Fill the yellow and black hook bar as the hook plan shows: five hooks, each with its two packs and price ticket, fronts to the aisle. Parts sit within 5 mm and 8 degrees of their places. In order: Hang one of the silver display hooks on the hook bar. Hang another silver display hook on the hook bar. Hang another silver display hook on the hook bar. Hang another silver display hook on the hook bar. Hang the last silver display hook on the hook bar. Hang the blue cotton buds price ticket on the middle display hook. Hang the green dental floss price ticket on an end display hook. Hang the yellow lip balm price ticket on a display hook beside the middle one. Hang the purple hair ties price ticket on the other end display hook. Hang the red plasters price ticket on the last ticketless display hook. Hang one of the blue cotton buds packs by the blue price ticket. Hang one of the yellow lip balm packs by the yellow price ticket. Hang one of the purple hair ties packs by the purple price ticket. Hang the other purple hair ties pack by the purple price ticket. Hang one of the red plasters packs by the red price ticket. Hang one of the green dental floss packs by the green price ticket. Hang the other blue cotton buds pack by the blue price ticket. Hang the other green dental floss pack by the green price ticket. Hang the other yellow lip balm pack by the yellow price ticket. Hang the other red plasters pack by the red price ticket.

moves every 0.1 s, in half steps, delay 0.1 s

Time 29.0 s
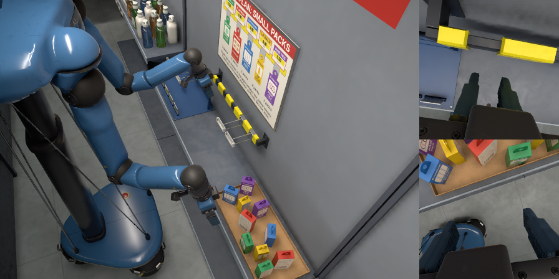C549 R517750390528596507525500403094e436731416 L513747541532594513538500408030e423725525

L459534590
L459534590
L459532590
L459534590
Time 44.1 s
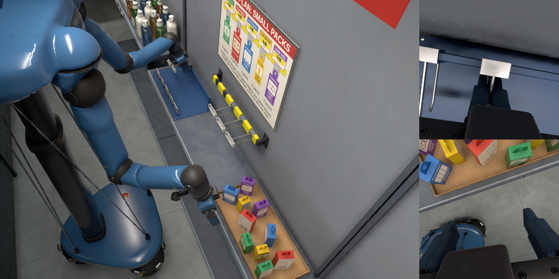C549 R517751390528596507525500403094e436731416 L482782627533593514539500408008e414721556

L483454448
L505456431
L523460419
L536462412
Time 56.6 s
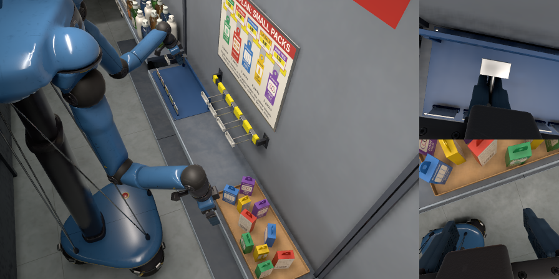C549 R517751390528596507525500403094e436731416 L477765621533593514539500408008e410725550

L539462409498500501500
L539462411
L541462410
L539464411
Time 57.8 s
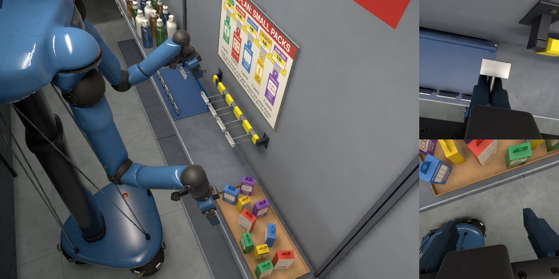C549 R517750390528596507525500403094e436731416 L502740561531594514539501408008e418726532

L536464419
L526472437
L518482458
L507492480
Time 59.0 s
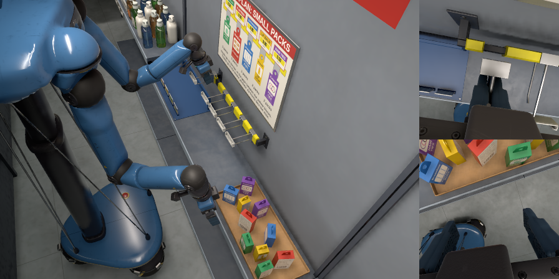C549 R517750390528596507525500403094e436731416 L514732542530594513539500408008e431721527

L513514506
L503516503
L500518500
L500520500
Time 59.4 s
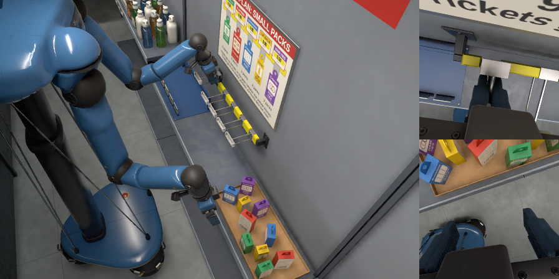C549 R517751390528596507525500403094e436731416 L518734544530595513539500408008e432720528

L501520502
L503518501
L500520500
L500522500501500497500
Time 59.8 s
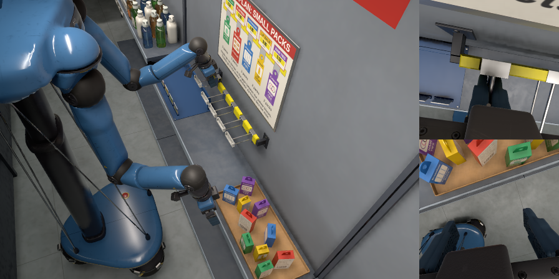C549 R517750390528596507525500403094e436731416 L518739544530595513539500408008e431721528

L500522500
L500520500
L500514500
L500506500501500497500
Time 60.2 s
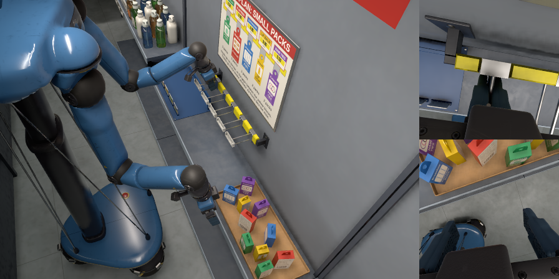C549 R517750390528596507525500403094e436731416 L518744544531594513539500408008e428722527

hold
L498500501500500500500
hold
hold
hold
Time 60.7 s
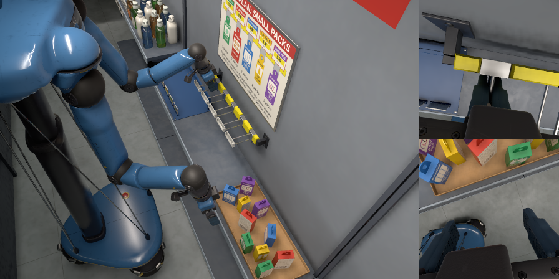C549 R517750390528596507525500403094e436731416 L518745544532594514539500408008e427723527

L500500500500500500522
hold
hold
hold
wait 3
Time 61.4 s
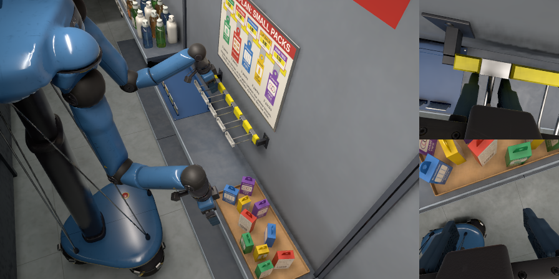C549 R517750390528596507525500403094e436731416 L518745544532594514539500408030e427723527

hold
L497492499
L495478498
L493460499
L489442500
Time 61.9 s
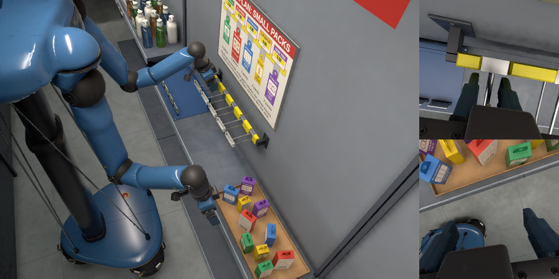C549 R517750390528596507525500403094e436731416 L517741544532594514539500408030e428723527

L479442513
L467460537
L453486554500500500539
L439512557
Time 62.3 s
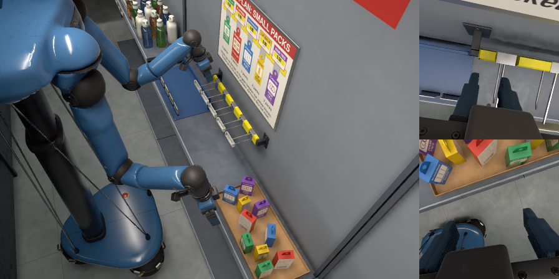C549 R517751390528596507525500403094e436731416 L512731549532594514539500408030e429722529

L428530546501500497500
L419542529504500494500
L414550516505500491500
L416554510503500492500
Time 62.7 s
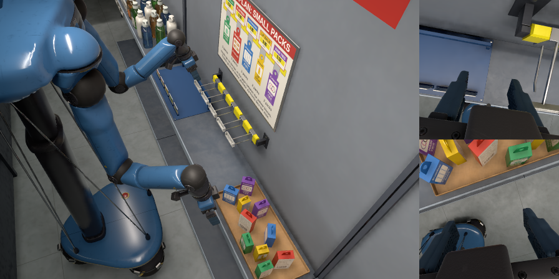C549 R517750390528596507525500403094e436731416 L495739558535592515539500408065e414728530

L426562508504500494500
L442576506504498494500
L456588503503498492500
L465596499501500493500
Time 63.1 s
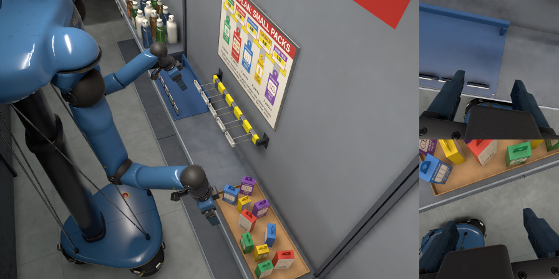C549 R517750390528596507525500403094e436731416 L480754560540590517539500408069e391732523

L469596498502500495500
L471594499504500494500
L476582499504500494500
L482558499
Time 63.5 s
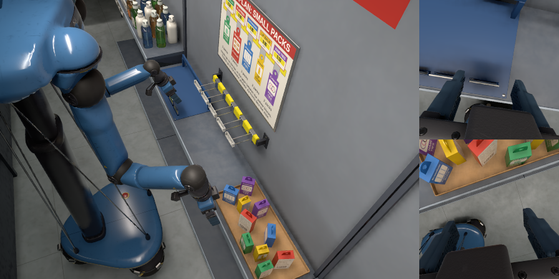C549 R517750390528596507525500403094e436731416 L474775560544588519539500408069e376731517

L488532498501500497500
L496514500
L500502500
hold
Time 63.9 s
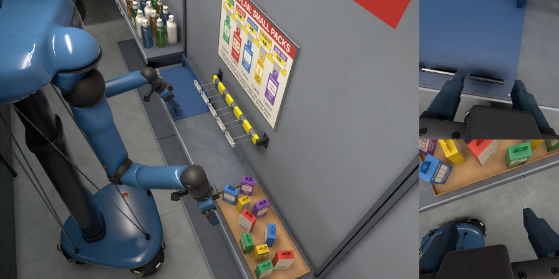C549 R517750390528596507525500403094e436731416 L472782560546587520539500408069e372730515

hold
hold
L500508500
L503516501
L503528501
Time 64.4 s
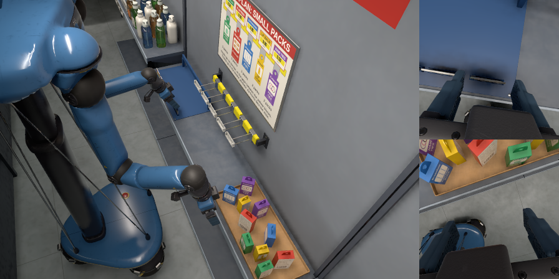C549 R517750390528596507525500403094e436731416 L472783560546587520539500408069e372730515

L503536503
L503536501
L503528501
L503520501
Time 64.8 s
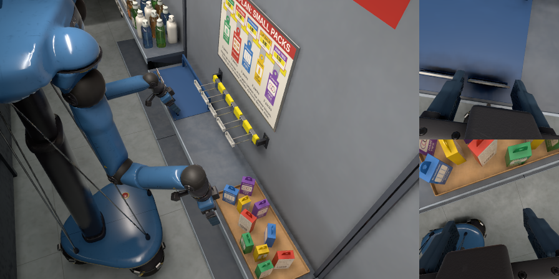C549 R517750390528596507525500403094e436731416 L473790560546587520539500408069e373730515

L500512500
L500506500
hold
hold
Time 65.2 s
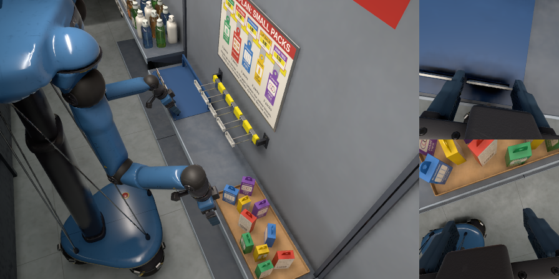C549 R517750390528596507525500403094e436731416 L473793560546587520539500408069e374731516

L500498500500500500481
hold
hold
hold
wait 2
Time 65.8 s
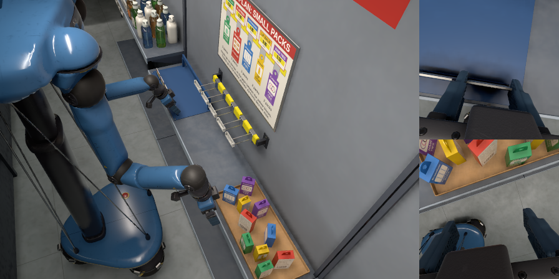C549 R517750390528596507525500403094e436731416 L473792560546587520539500408059e374731516

hold
L500492500
L499480498
L503464492
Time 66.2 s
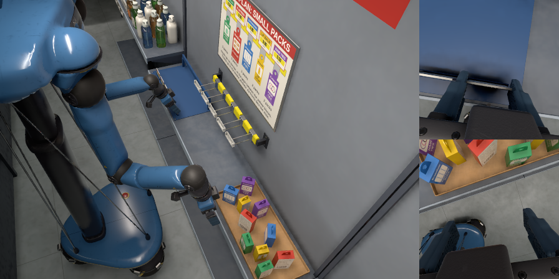C549 R517750390528596507525500403094e436731416 L473791560546587520539500408059e374731516

L510448483497500499500
L520438464
L530432447497500499500
L536428440497500497500
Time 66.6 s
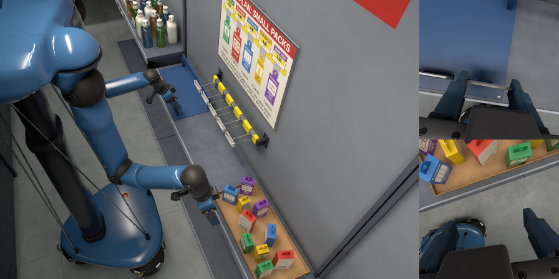C549 R517750390528596507525500403094e436731416 L476779554546587519539499408059e373730516

L537428437
L538428435497502497500
L538428435
L537426437497500497500
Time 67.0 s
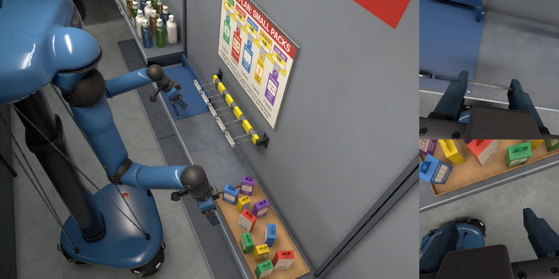C549 R517750390528596507525500403094e436731416 L484763540548586517539497408059e377731520

L539426437495500498500
L539428437
L538428435497500499500
L536428436497500497500
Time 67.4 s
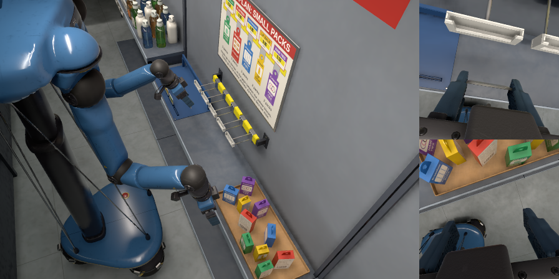C549 R517750390528596507525500403094e436731416 L492747526549586515539494408059e390732522

L536426436497500497500
L537426437497500497500
L537430437
L541440440497502499500
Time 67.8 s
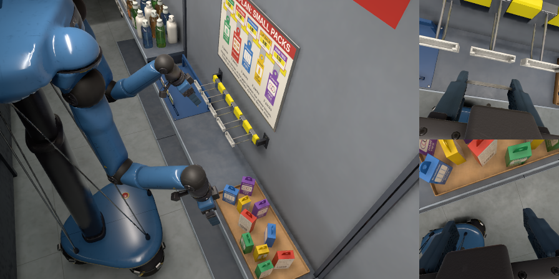C549 R517750390528596507525500403094e436731416 L500731511551585514539491408059e406730518

L545454447
L553474455497500499500
L554488463
L541496475
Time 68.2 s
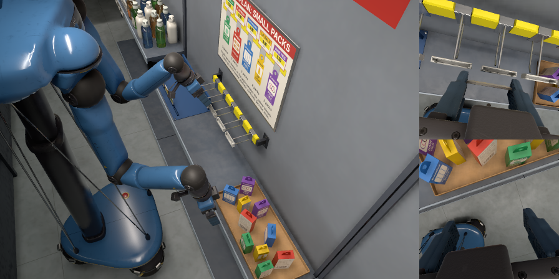C549 R517750390528596507525500403094e436731416 L511722500551585513539490408059e421725512

L528498484
L512498493
hold
hold
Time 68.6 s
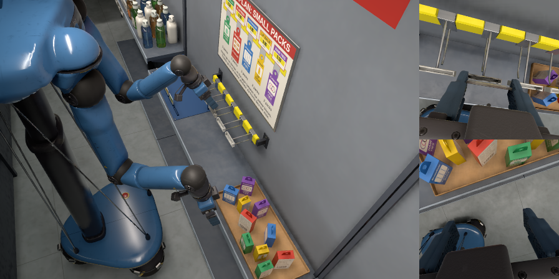C549 R517751390528596507525500403094e436731416 L516722497552585512539490408059e427722509

L500500500
hold
L505504502
L506510504
L506514504
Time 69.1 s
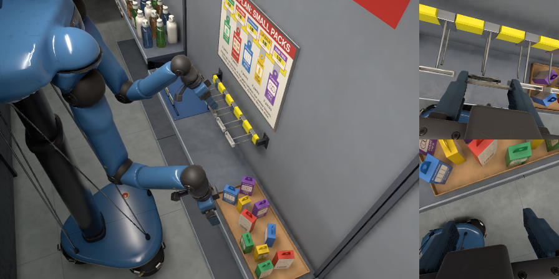C549 R517750390528596507525500403094e436731416 L517722497552585512539490408059e427722509

L503514503
L503512503
L503508503
L500504506
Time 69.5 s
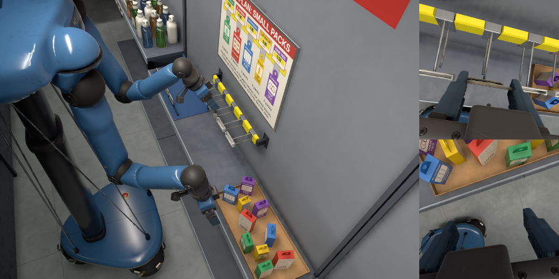C549 R517750390528596507525500403094e436731416 L518725498552585512539489408059e426723510

L497504510
L498510505505500502500
L500514500509500505500
L501516497513500506500
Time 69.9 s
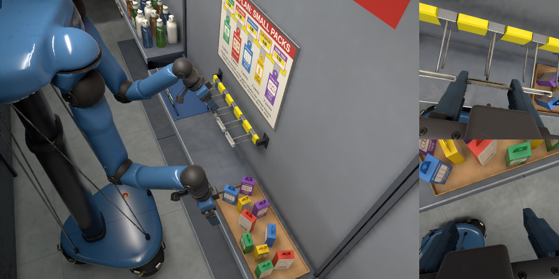C549 R517750390528596507525500403094e436731416 L517727499551585513539491408059e425723510

L500516496513500506500
L498510496508500503500
hold
L498500501
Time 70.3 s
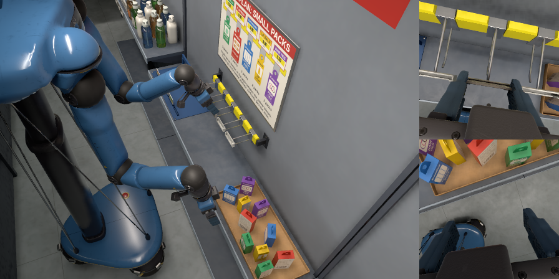C549 R517751390528596507525500403094e436731416 L518730498548585520539500408059e426723509

hold
hold
hold
L500500500500500500510
hold
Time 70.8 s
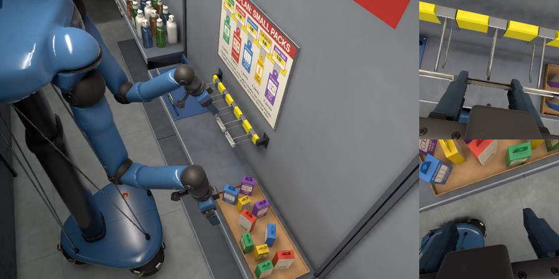C549 R517750390528596507525500403094e436731416 L518730498548585520539500408059e426723509

hold
hold
hold
hold
L495494498
